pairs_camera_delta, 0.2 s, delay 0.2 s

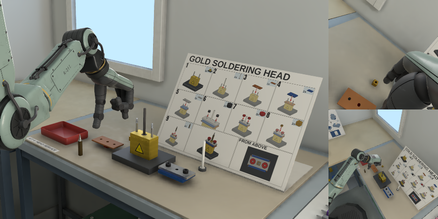R -150 23 1189, -3 95 32, 64 -23 74, 65, tips 19 -4 149, 19 109 152, 8 52 90, -13 49 79. Camera 1360, 4 -95 -32

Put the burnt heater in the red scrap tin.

position x=+56 y=-42 z=-58 rotation rx=+0.9 ry=+0.7 rz=-0.4 grip=-13 thumb thumb_x=+0 thumb_y=+10 thumb_z=+0 index index_x=+0 index_y=-9 index_z=-2 middle middle_x=+0 middle_y=+0 middle_z=+0 ring ring_x=+0 ring_y=+0 ring_z=-1
